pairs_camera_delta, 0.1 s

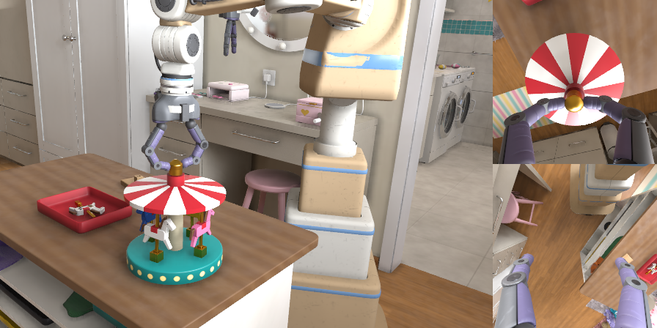R -54 -377 1481, -5 95 30, -14 29 -95, 126, tips 0 -74 146, 0 74 147. L -135 12 861, -5 95 29, 81 -13 57, 22, tips 0 19 129, 0 -20 130. Base. Camera 1177, 5 -95 -30

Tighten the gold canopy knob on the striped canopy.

R: position x=+0 y=+0 z=+0 rotation rx=-0.1 ry=+0.0 rz=-0.1 | L: position x=+0 y=+1 z=+1 rotation rx=+0.0 ry=+1.9 rz=+0.5 grip=-16 thumb thumb_x=+0 thumb_y=-11 thumb_z=-7 index index_x=+0 index_y=+22 index_z=-13 | base forward=+0 left=+0 turn_left=+0.0
